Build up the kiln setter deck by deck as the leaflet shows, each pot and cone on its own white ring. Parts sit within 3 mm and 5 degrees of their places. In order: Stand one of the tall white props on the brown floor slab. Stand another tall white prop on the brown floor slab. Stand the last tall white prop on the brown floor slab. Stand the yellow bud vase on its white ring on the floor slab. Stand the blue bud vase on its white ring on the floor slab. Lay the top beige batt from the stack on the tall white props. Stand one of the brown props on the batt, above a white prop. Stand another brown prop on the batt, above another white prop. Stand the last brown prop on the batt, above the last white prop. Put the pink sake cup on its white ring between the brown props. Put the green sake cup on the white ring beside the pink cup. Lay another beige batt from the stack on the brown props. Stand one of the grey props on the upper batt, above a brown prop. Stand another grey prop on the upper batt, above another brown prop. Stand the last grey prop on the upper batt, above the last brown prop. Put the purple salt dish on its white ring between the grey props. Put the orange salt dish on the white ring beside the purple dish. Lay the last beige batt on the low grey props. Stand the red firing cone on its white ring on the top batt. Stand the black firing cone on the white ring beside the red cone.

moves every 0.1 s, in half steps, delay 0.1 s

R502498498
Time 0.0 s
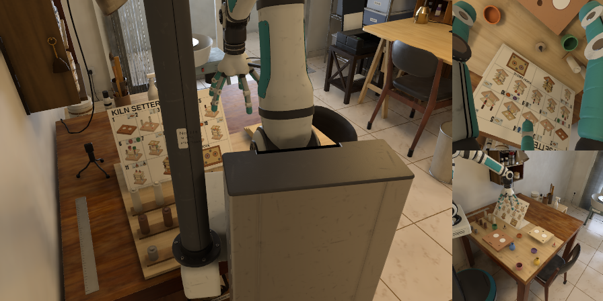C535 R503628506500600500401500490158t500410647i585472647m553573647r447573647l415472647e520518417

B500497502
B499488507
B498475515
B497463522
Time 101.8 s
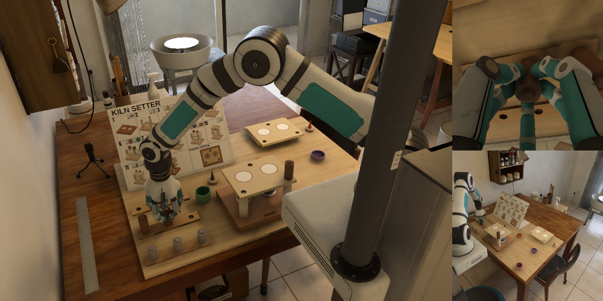C535 R446699452499600499427500568022t500481646i519494646m511516646r489515646l482495646e517566427

R504474499
R510448502
R528426513
R549420525
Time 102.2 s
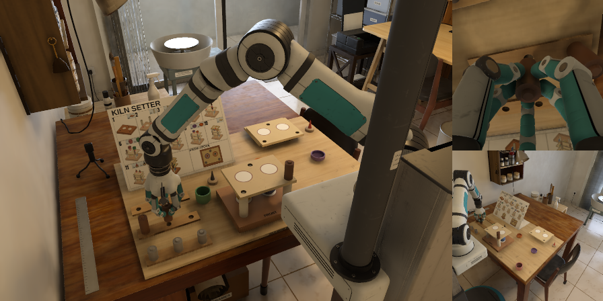C535 R449690453499600499427500568022t500481646i519494646m511516646r489515646l482495646e521560427

R567424536
R578436542
R584446545
R586450545t500512493i485504491l514506491
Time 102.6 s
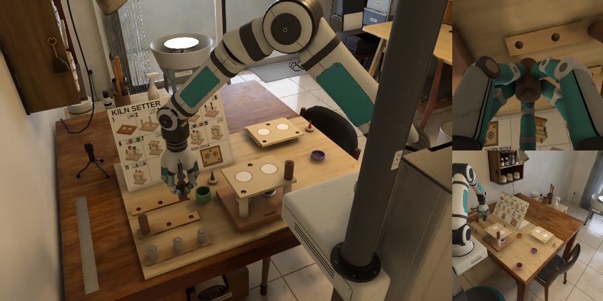C535 R464677461499600499427500568022t500481646i519494646m511516646r489515646l482495646e535547428

R588454545
R589460548
R591464548t500513493i483504491m490485490r510485490l516506491
R591464548t500514493i482504490m489484489r511484489l517506490
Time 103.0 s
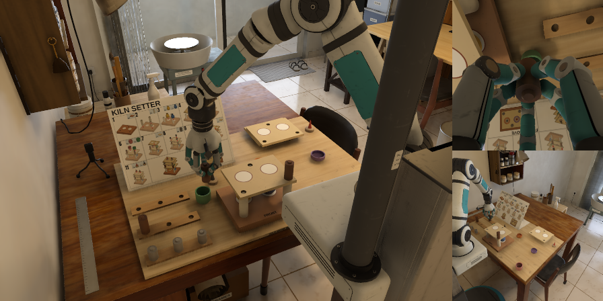C535 R483668472499600499427500568022t500481646i519494646m512516646r489516646l482495645e548539429

R591466548t500514492i481505489m488483488r512483488l518506489
R591468548
R591472548r511484488
R587474547i482505490m489484489l517506490
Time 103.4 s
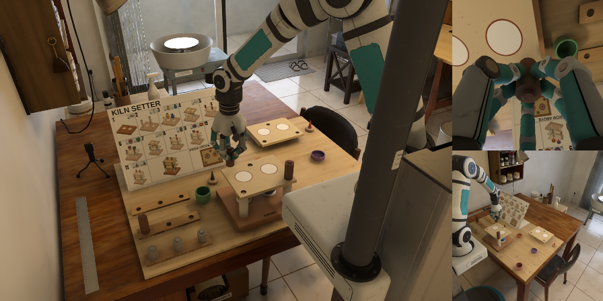C535 R502662482499600499427500568022t500481646i519494646m512516646r489515646l482495645e559534428

R572478539
R554484528
R530492513
R511496504
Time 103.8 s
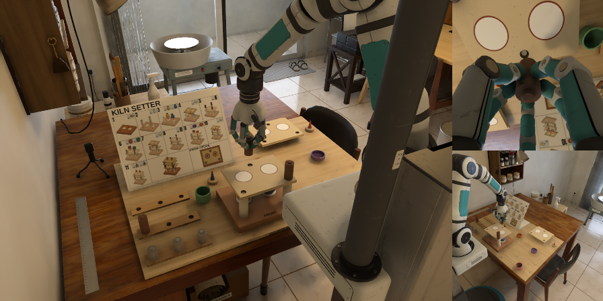C535 R513659489499600499427500568022t500481646i519494646m512516646r489515646l482495645e565532428

hold
hold
R502526498500500498500
R502552500
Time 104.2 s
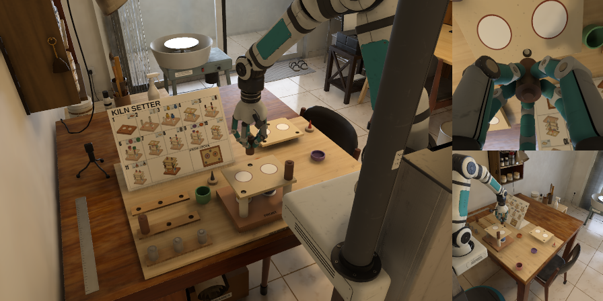C535 R513661489500600499427500568022t500481646i519494646m512516646r489515646l482495645e564533429

R502554500498500498500
R502536500
R504524499
R505516497
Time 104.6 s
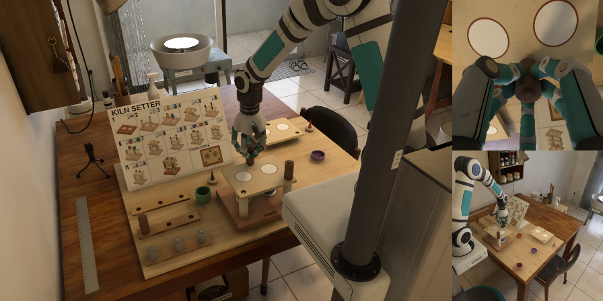C535 R513670489501600498427502568022t500481646i519494646m512516646r489515646l482495645e560536434

R502508498
hold
Rt500515492i481505489m488484489l518507489
hold
Rt500512494i485504492m491487492r509487492l514505492
Rt500504498i495502498m497495498r503496498l505502498
R502500498t500499500i501500500m501500500r500501500l499500500
hold
R502500498m500501500r500500499
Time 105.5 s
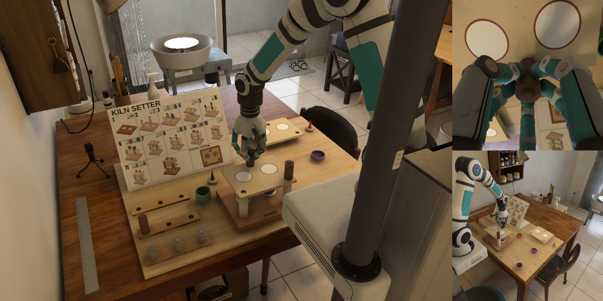C535 R513671489501600499427502568026t500479646i520494646m513517646r488517646l481494646e559536435

Rt500499500i501500500m500501500r500500499l499500500
Rt500497500i503499500m502502500r498502500l497499500
Rt500493500i506498500m504505500r496505501l494498500
Rr496506501l494498500
Rr497504501l496498501
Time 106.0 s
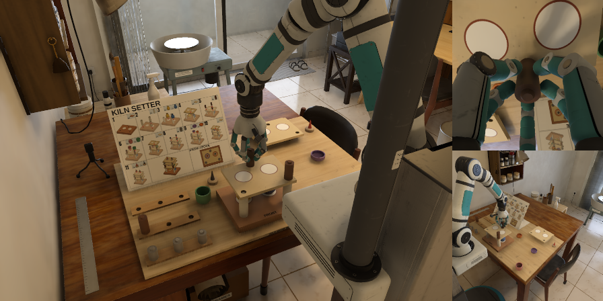C535 R513671489501600499427502568036t500473646i525492646m516521646r485521646l476493646e559536435

Rl498499501
hold
hold
R502466498t500497500i503499500m502503500r498503500l497499500
R497436495
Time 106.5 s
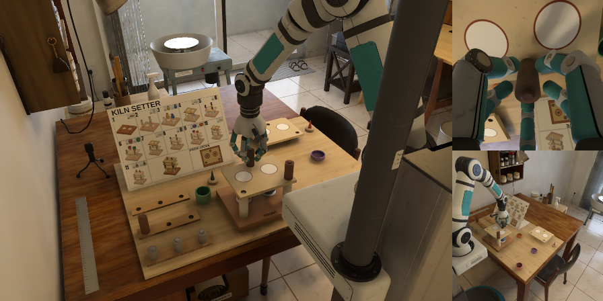C535 R513669489501600498427502568041t500471646i527491646m517523646r483523647l473492647e560535433

R471426481l497499500
R439440465
R416466455
R407492452500500500500
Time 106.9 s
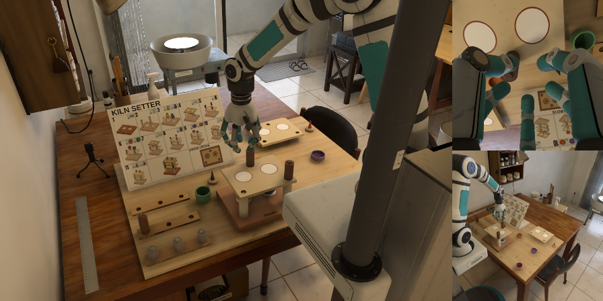C535 R502657483501600499427501568046t500469646i529491646m519525646r482525647l471491647e560533427

R404508447
R404514447
R406518447
R408522448502500502500
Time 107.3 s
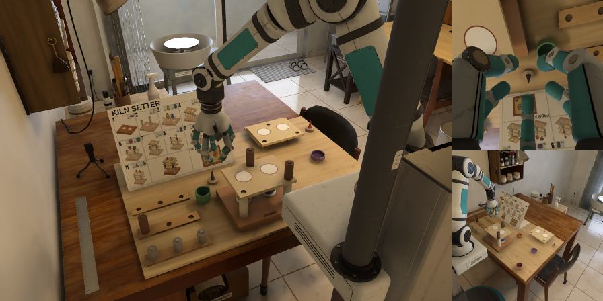C535 R481660472502600499427502568046t500469646i529491646m519525646r482525647l470491647e549538427

R408526448
R407528450
R407532450
R407534450
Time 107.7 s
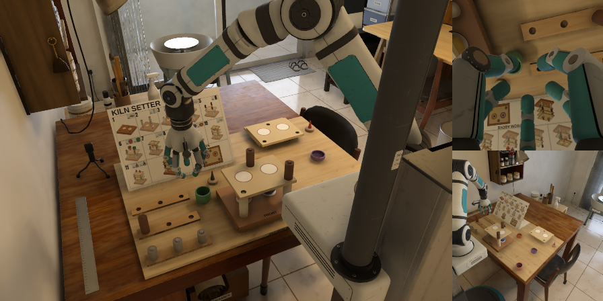C535 R460666461502600500427501569046t500469646i529491646m519525646r482525647l470491647e536546426

R409534450
R409536452
R411538452502500502500
R417540453
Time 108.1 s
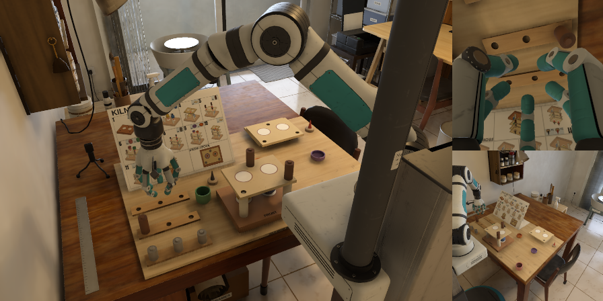C535 R440675450502600500427501569046t500469646i529491646m519525646r482525647l470491647e522558423

R435538463
R456532474
R478516488
hold
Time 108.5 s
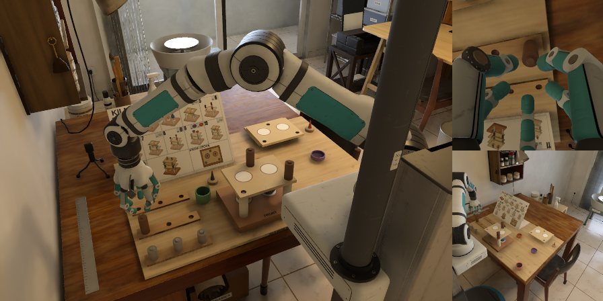C535 R429682444501600501427500569046t500469646i529491646m519525646r482525647l470491647e514567421

hold
hold
R504528499500500502500
R504558499
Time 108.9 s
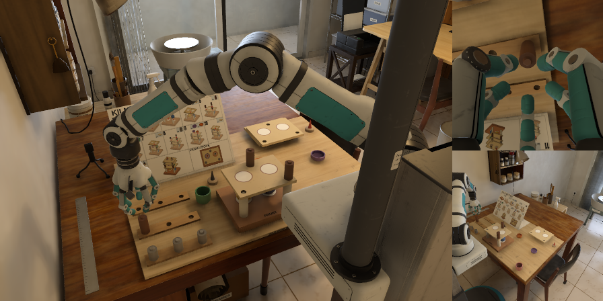C535 R429683445500600501427500569046t500469646i529491646m519525646r482525647l470491647e514568422

R504572499498500502500
R502564498t500501500i499500500m499499500r501498500l502500500
R504548499t500505500i496501500m497497500r503496500l505502500
R502530498t500508500i493502500m495494500r505493500l508503500
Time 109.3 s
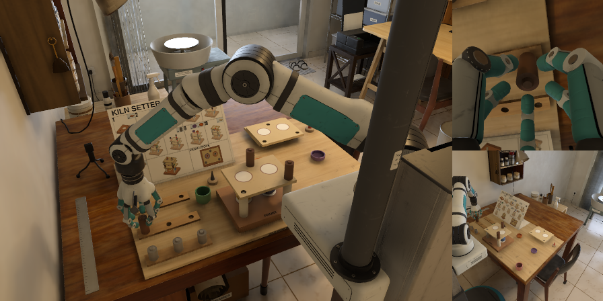C535 R429698444500600499427500569043t500471646i528491646m518524646r483524647l472491647e510575423

R502512498t500510500i490503500m494492500r506491500l510503500
Rt500505500i494502500m497496500r503495500l505502500
Rt500505500i496501500m497496500r503496500l505501500
Rt500502499i498501499m498498499r502497498l504501498
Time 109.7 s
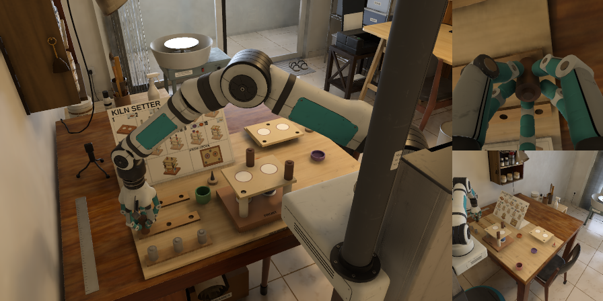C535 R429699444500600500427500569027t500479647i521493647m513518647r487517647l480494647e509576423

R502498500t500509496i488504494m493490494r508489493l513504493
Rt500515491i480507487m488483487r513482486l521507486
Rt500515491i479506487m487483487r513482486
Ri480506488m488484489r513483488l519506488
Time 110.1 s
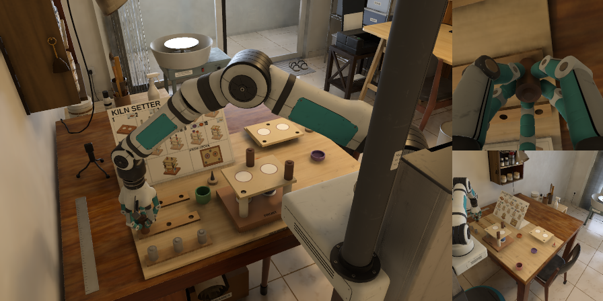C535 R429700444500600500427500569022t500481646i519494645m511516645r489515645l483494645e509576423

Rt500516491i478506487m487482487r514481486l521507487
Rt500517490i477507485m486480485r515480484l523508485
R504494499i476507485
R510476500
R520456501
R548444506
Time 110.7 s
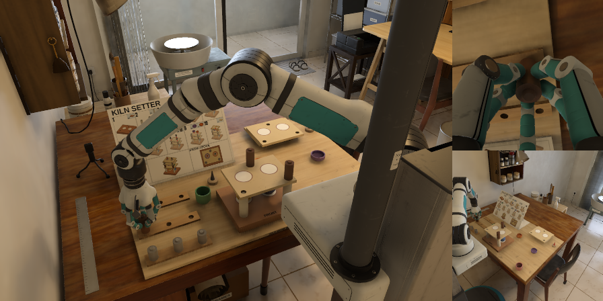C535 R430697445499600500427500569022t500482645i519494645m511516645r489515645l483495645e511572423

R576444509
R591446512
R596448510
R597452513
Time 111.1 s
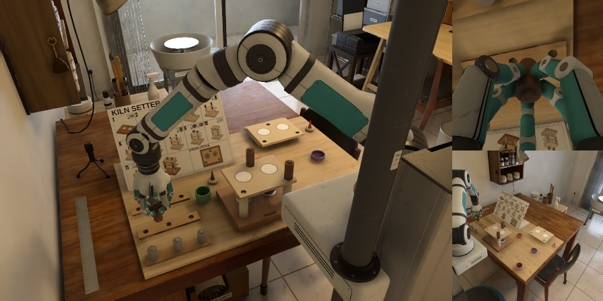C535 R446686447499600500427499569022t500482645i519494645m511516645r489515645l483495645e524556423

R597454513
R597454513
R596454510
R598456511
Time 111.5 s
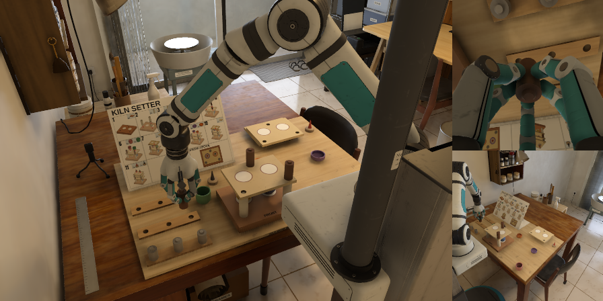C535 R466676450499600500427499569022t500482645i519494645m511516645r489515645l483495645e539542422

R599456513
R597456513
R597456513
R597458513
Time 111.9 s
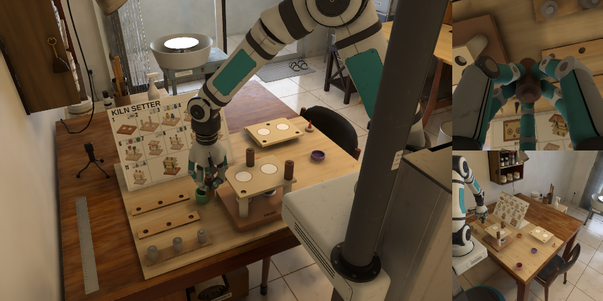C535 R487667452499600500427499569022t500482645i519494645m511516645r489515645l483495645e555533419

R593460512
R576468509
R556476508
R530486505
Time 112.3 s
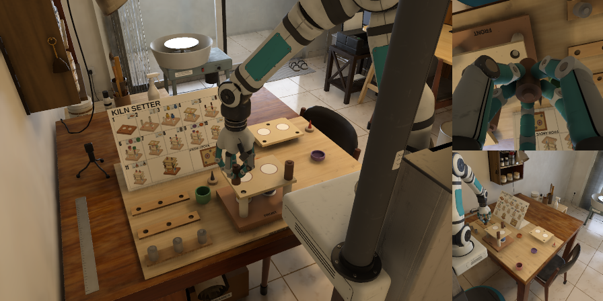C535 R504660454499600500427499569022t500482645i519494645m511516645r489515645l483495645e569528414

R512494502
hold
Ri476506485m487480486r515480485l522507486
hold
